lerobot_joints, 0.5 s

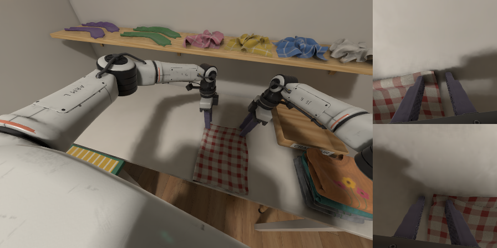R joints 81 7 -90 40 -84 80 -66, 599 -70 795, -6 17 -98, -99 -13 4, 41. L joints 87 18 -102 58 -76 72 -46, 577 99 796, -4 -18 -98, 99 11 -6, 42. Torso joints 314. Base. Head 24 49. Camera 140 31 1280, 60 26 -76, 41 -91 0
{"right_j1.pos": 81.1, "right_j2.pos": 7.0, "right_j3.pos": -90.2, "right_j4.pos": 39.7, "right_j5.pos": -84.3, "right_j6.pos": 80.4, "right_j7.pos": -65.6, "right_grip.pos": 32, "left_j1.pos": 86.5, "left_j2.pos": 17.7, "left_j3.pos": -102.4, "left_j4.pos": 57.9, "left_j5.pos": -76.0, "left_j6.pos": 72.3, "left_j7.pos": -45.9, "left_grip.pos": 33, "t1.pos": 314.0, "forward.pos": 0.0, "left.pos": 0.0, "turn_left.pos": 0.0, "pan.pos": 24.0, "tilt.pos": 49.3}

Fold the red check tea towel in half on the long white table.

{"right_j1.pos": 81.0, "right_j2.pos": 6.8, "right_j3.pos": -90.3, "right_j4.pos": 39.8, "right_j5.pos": -84.1, "right_j6.pos": 81.4, "right_j7.pos": -65.7, "right_grip.pos": 19, "left_j1.pos": 86.2, "left_j2.pos": 17.5, "left_j3.pos": -102.1, "left_j4.pos": 57.4, "left_j5.pos": -75.1, "left_j6.pos": 73.3, "left_j7.pos": -46.7, "left_grip.pos": 19, "t1.pos": 313.6, "forward.pos": 0.0, "left.pos": 0.0, "turn_left.pos": 0.0, "pan.pos": 23.9, "tilt.pos": 49.3}
